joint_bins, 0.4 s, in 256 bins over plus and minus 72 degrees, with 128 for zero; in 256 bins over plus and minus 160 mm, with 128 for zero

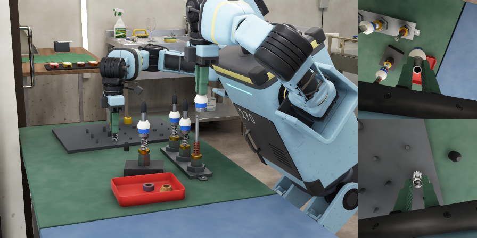R joints 126 50 -92 106 -86 91 -124, 507 -254 56, 0 0 -100, 1 100 0, 18. L joints 155 40 -84 117 127 -101 82, 361 149 262, 0 0 -100, 1 100 0, 15. Torso joints 353. Base. Camera 882 1385 531, -34 -91 -25, -94 35 1

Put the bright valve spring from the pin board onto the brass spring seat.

128 128 128 128 128 128 128 1 116 147 119 143 111 135 118 0 128 128 128 128
